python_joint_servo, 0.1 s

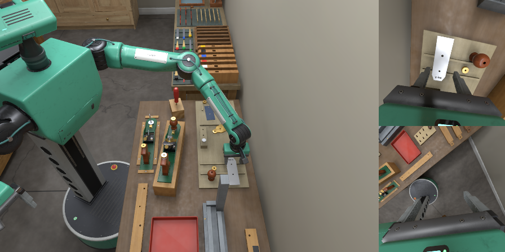R joints 14 118 9 118 125 -96 29, 376 -438 523, 0 0 -100, 0 -100 0, 110. L joints 85 22 -116 54 104 -65 -34, 750 232 91, -1 0 -100, -89 -45 1, 59. Torso joints 691. Base. Camera 846 -452 1116, -28 59 -76, 91 42 -1
right.servo_j([0.242, 2.055, 0.158, 2.067, 2.187, -1.681, 0.510])
right.gripper.move(0.110)
left.servo_j([1.490, 0.386, -2.024, 0.942, 1.810, -1.140, -0.585])
left.gripper.move(0.059)
torso.move(0.691)
base.move(0.000, 0.000, 0.000)

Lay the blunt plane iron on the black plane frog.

left.servo_j([1.446, 0.363, -2.012, 0.883, 1.803, -1.125, -0.612])
